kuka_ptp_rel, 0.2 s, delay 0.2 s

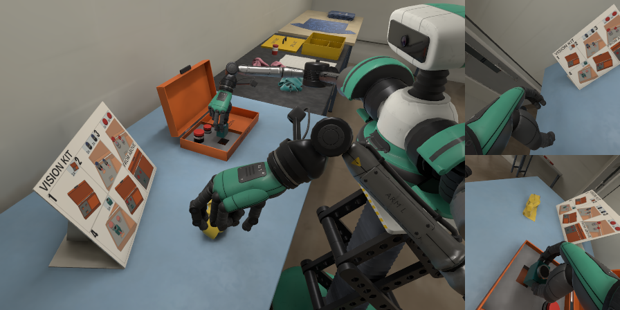R joints 49 72 -43 76 111 -76 -70, 482 -424 947, -1 0 -100, 43 90 0, 38, tips 15 19 124, 24 72 125, 7 72 125, -10 43 56, -22 42 51. L joints 77 73 -46 117 69 -82 38, 501 298 1177, 14 0 -99, -99 0 -14, 56, tips 15 -11 124, 24 -82 125, 6 -83 125, -10 -40 66, -21 -39 60. Torso joints 295. Base. Camera 530 645 1555, -7 -82 -57, -100 5 6

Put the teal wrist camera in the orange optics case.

R: PTP_REL {A1 -0.58, A2 0.11, A3 -0.05, A4 0.32, A5 0.12, A6 0.61, A7 -0.11}
R: GRIP(23.7)
L: GRIP(56.0)
